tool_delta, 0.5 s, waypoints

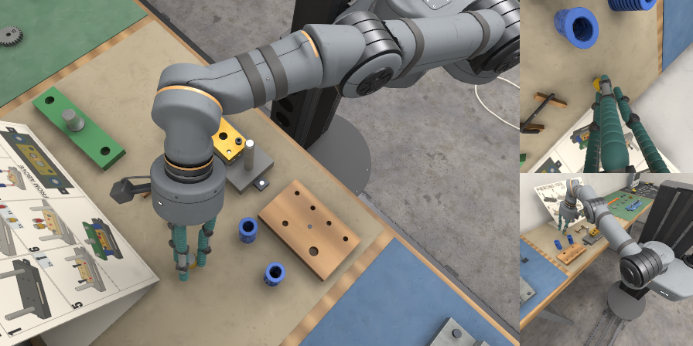R -89 638 107, -8 88 -47, 77 -25 -59, 29. Base. Camera 1564, 4 92 39, 100 -5 0

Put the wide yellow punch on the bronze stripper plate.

R504498468505501495471 B500500500
